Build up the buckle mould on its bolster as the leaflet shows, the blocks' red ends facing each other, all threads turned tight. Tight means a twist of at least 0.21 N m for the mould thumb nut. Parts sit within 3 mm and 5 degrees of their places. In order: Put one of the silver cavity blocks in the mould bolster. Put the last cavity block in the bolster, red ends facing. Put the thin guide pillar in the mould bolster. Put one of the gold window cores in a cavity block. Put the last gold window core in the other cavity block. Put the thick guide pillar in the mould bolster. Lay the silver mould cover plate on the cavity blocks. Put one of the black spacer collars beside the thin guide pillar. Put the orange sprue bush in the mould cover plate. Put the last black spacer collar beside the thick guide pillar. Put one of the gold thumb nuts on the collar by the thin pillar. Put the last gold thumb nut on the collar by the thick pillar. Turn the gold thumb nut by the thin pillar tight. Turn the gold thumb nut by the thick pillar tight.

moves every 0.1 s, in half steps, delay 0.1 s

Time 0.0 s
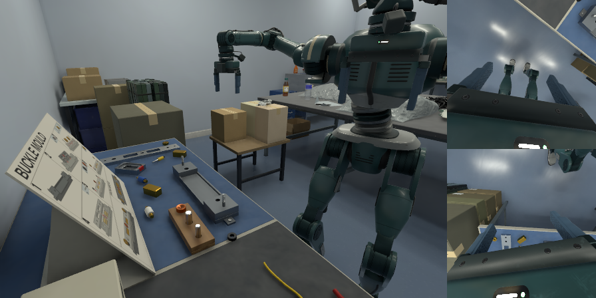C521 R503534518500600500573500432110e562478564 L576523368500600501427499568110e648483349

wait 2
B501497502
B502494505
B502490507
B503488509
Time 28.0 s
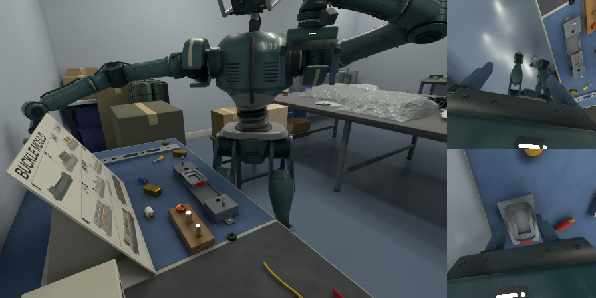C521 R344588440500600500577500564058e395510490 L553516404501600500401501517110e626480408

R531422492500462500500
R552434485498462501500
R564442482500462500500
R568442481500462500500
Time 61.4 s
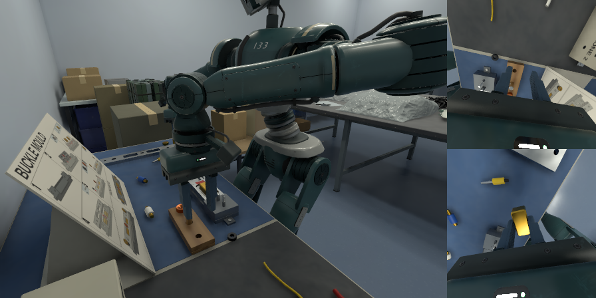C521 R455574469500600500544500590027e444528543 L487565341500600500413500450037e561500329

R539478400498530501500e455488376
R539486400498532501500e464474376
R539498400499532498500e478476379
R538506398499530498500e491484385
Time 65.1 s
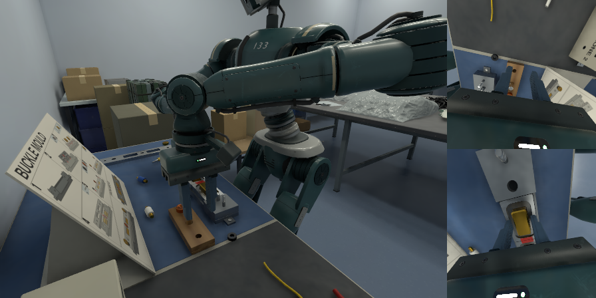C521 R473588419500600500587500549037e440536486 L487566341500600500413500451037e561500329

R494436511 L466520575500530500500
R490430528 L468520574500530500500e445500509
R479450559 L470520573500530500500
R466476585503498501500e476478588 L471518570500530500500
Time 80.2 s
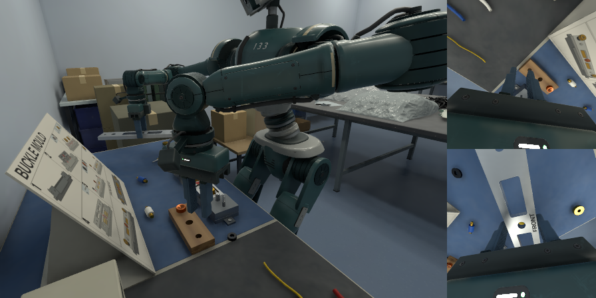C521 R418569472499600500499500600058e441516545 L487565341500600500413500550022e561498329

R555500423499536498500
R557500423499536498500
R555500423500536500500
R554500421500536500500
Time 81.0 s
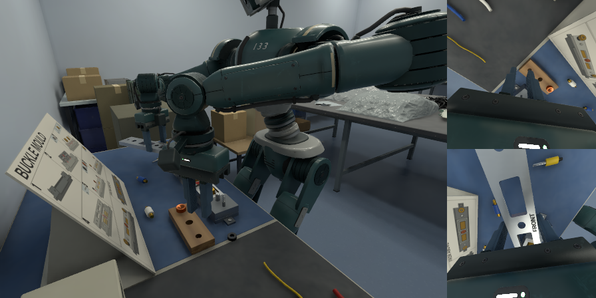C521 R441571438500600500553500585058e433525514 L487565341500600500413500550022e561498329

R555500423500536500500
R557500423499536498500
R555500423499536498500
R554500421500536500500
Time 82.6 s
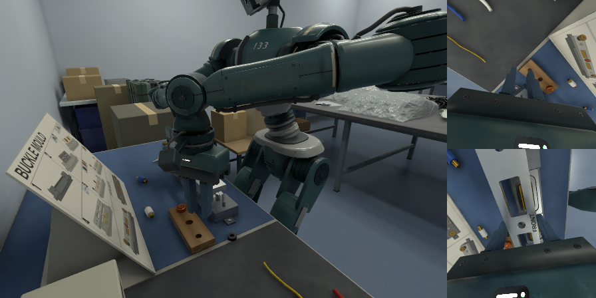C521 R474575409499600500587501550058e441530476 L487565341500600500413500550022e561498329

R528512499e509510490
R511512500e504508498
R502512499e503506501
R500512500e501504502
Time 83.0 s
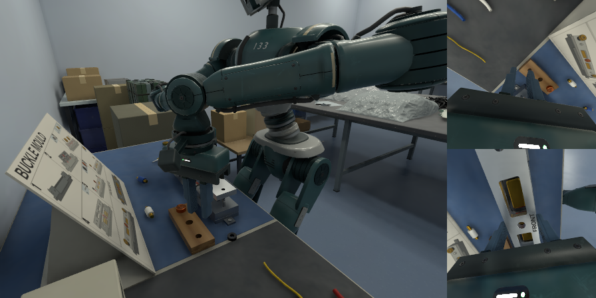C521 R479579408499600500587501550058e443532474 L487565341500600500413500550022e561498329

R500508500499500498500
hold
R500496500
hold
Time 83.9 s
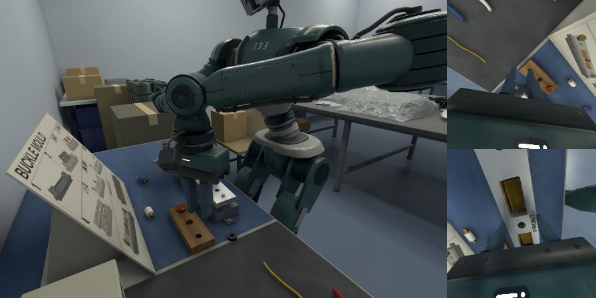C521 R479583408500600500587500550058e443534474 L487565341500600500413500550022e561498329

R500510500500500500500
hold
hold
hold
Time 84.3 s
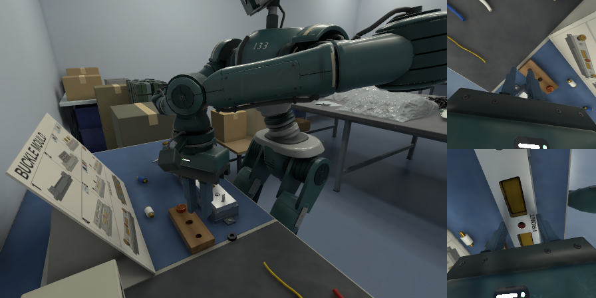C521 R479586408500600500587500550058e444535475 L487565341500600500413500550022e561498329

R500508500
R500516500
R498514501
hold
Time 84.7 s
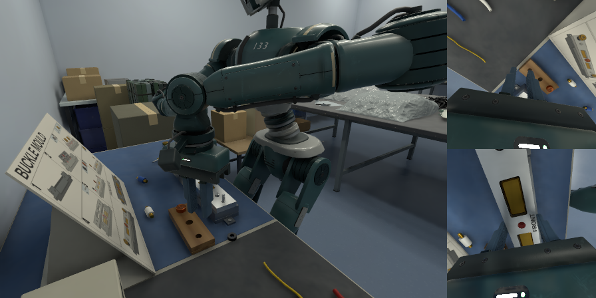C521 R479587408500600499587501550057e444536475 L487565341500600500413500550022e561498329

hold
R498504501503500501512
R498500501
R500498500502500499500
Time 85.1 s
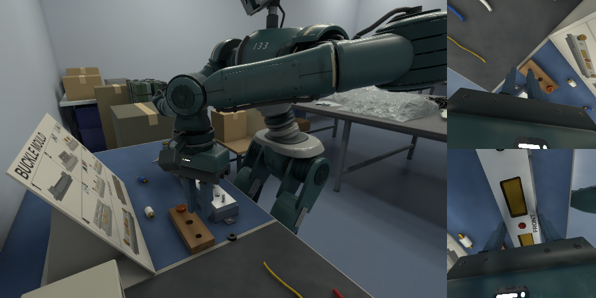C521 R479588408500600500587501550068e444536475 L487566341500600500413500550022e561498329

hold
hold
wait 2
R501478502 L521518519
R499454503 L540538540500500500518
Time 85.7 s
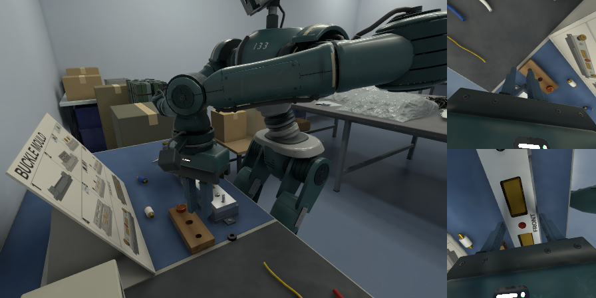C521 R479587408500600500587500550070e444536475 L487565341500600500413500550022e561498329

R494434511 L550546549
R487428527e476462514 L551544550
R472446557e461450546 L550544553
R458470582e457460580 L546540548
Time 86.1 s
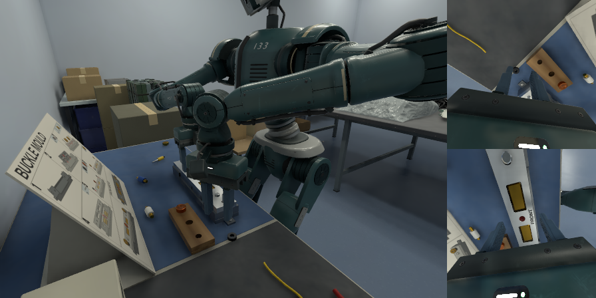C521 R478574411500600500587500549070e441530476 L497574351500600500413500550040e567502329

R451484596500500500500e466480601 L528524532
R452486598e474488610
R452486598e482482613
R452484598
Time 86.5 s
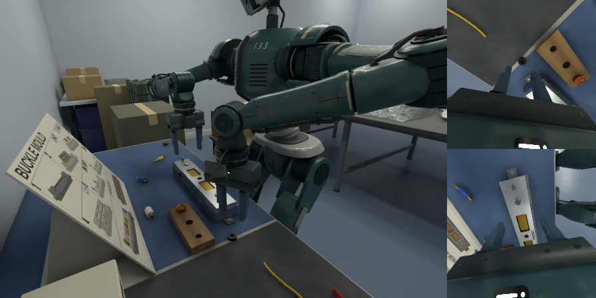C521 R468569430500600499587500549070e433524496 L503580357500600500413500550040e570503329

R452484598
R455486590
R471492555
R491498519 L502500499
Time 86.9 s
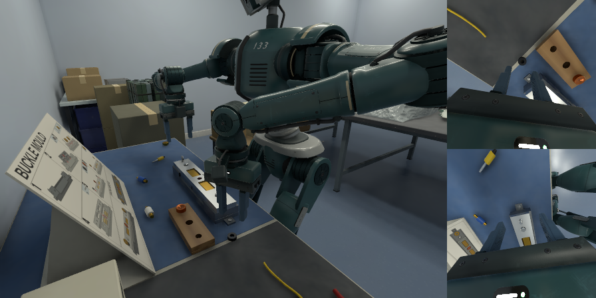C521 R458566451500600499587500549070e433519522 L503580357500600500413500550040e570503329

hold
hold
R500500500501500502500 L497528497
L494556496
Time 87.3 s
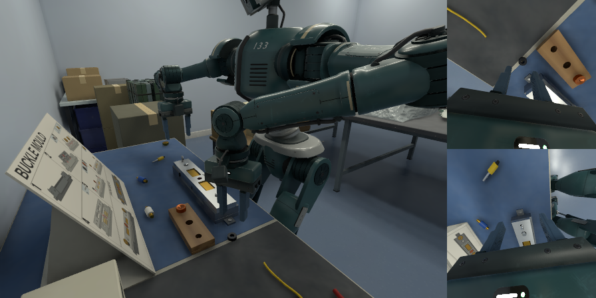C521 R457565453500600500587500550070e434519525 L504580357500600500413500550040e570503329

L496564495
L497554499
L500540500
L502528499
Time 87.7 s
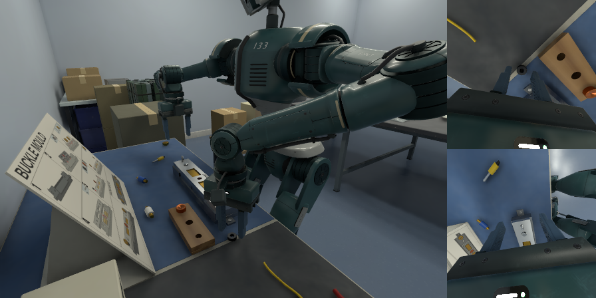C521 R457565453500600500587500550070e434519524 L503592357500600500413500550040e567508329

L500514500
hold
hold
L500502500499500498461
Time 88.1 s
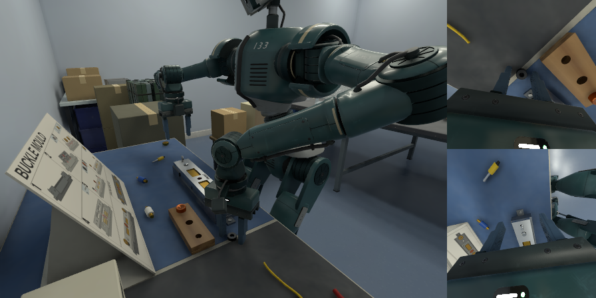C521 R457565453500600500587500550070e434519524 L503595357500600500413500550040e566509329

L500500500
hold
R500500500 L502500499500500500500
hold
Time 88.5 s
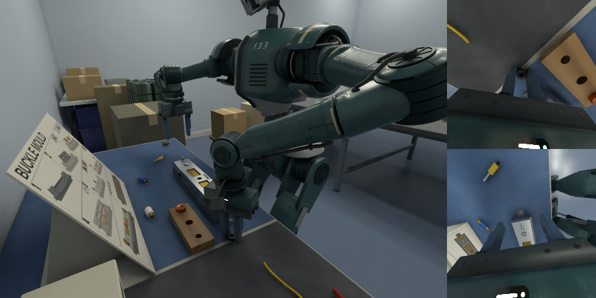C521 R457565453500600500587500550070e434519524 L503595357500600500413500550021e565509329

hold
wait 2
L500478500
L500454500500498500500
L499432507500490500500
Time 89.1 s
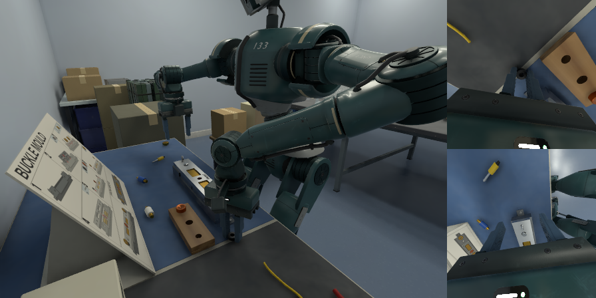C521 R457565453500600500587500550070e434519524 L503593357500600500413500550021e566508329

L496422517500482500500
L491428541500478500500
L487442564500476500500
Re500500500 L486450575500476500500e451480501
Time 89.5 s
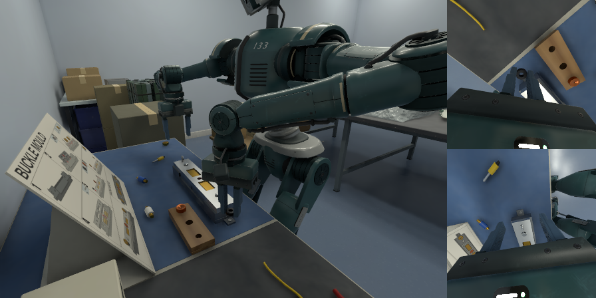C521 R457565453500600500587500550070e434519524 L502578361500600500408500539021e568504329

L487458573500478500500
L490494554500478500500
L494530533502478499500
L497530514502486499500
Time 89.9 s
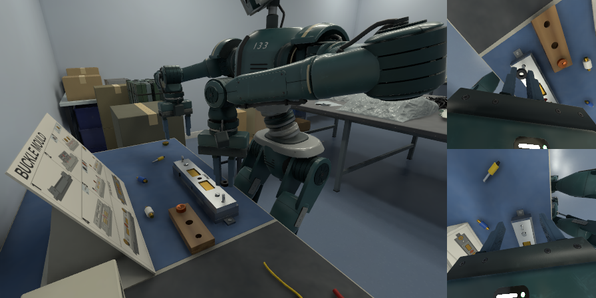C521 R457565454500600500587500550070e434519524 L499571376500600499403500523021e557501330

hold
hold
hold
L497508499
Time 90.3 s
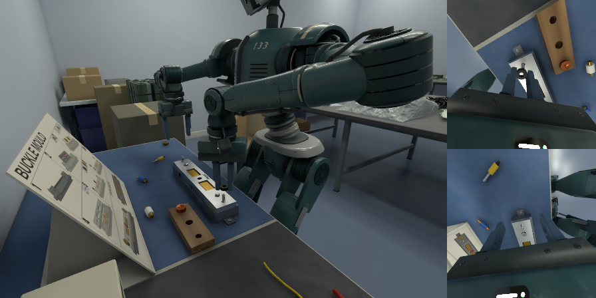C521 R457565453500600500587500550070e434519524 L499575377500600500401500517021e555503330

L497516497
L497518497
L497514497
L499512498
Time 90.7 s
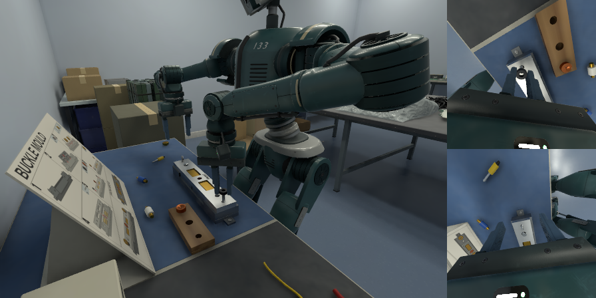C521 R457565453500600500587500550070e434519524 L498578377500600500401500517021e555504330

L500512500
hold
hold
hold
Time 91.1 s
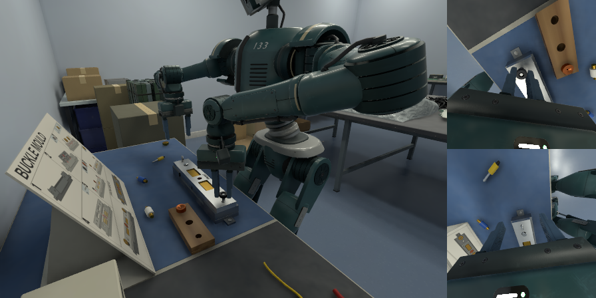C521 R457565453500600500587500550070e434519524 L498579377500600500401500517021e554505330

L500508500
L500518500
L500522500
L500520500
L502514499
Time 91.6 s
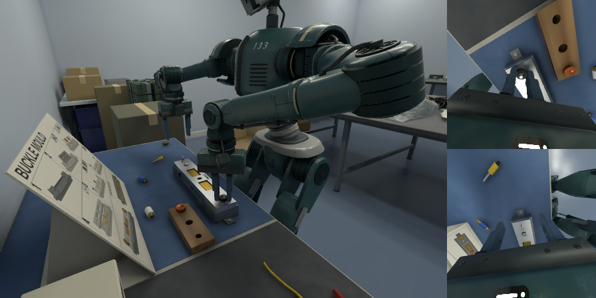C521 R457565453500600500587500550070e434519524 L498582377500600500401500517021e554507330

hold
hold
L500502500500500500510
hold
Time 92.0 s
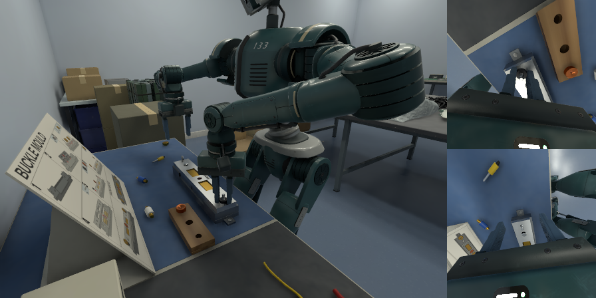C521 R457565453500600500587500550070e434519524 L498584377500600500401500517021e554507330

L500500500
hold
hold
hold
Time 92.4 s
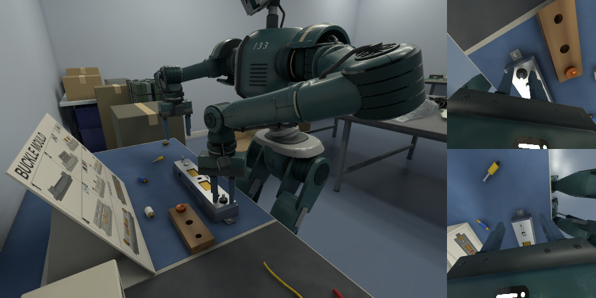C521 R457565453500600500587500550070e434519524 L498584377500600500401500517031e554507330

hold
R479500533 L500480500
R460500566 L500456500500500500514
R454500582 L494438502e503468497
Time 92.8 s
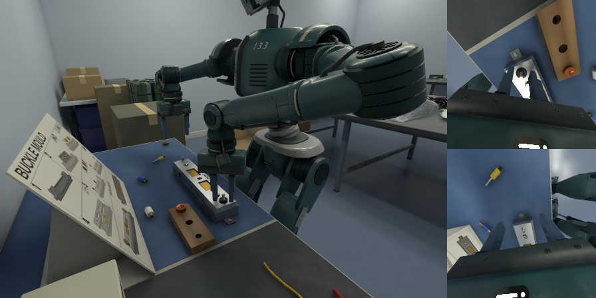C521 R453565458500600500587500549070e434518528 L498581377500600500401500517031e554507330

R455500579 L486438502
R454500577 L460462502
R457500574 L434492501
R471502546 L420510500
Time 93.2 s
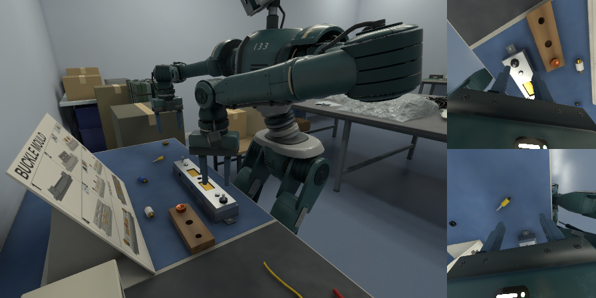C521 R444565475500600500587500550070e443514549 L492571377500600500401500517045e552501330

R491500515 L418514499
L416516500
L420514500
L451508501
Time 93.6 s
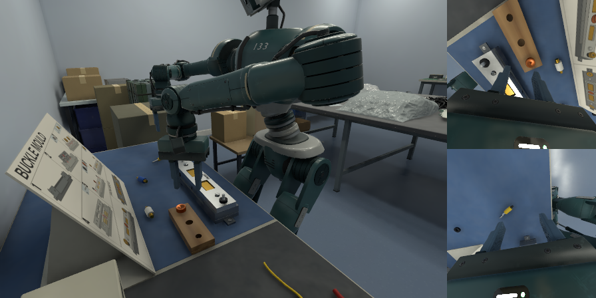C521 R441565479500600500587500550070e447512554 L474573377500600501401500517045e537503334

hold
L499500498
hold
L500506500
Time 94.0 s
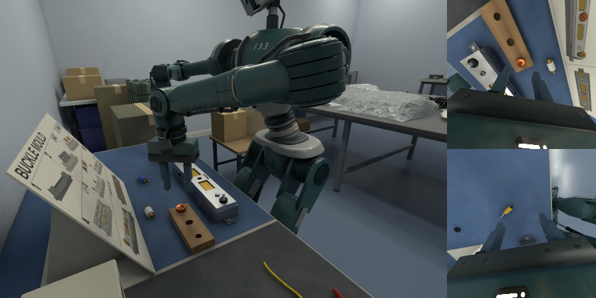C521 R442565479500600500587500550070e447512554 L470574377500600500401500517045e532504337

L503530501
L504554500e493520505
L504560500e493522505
L502552499
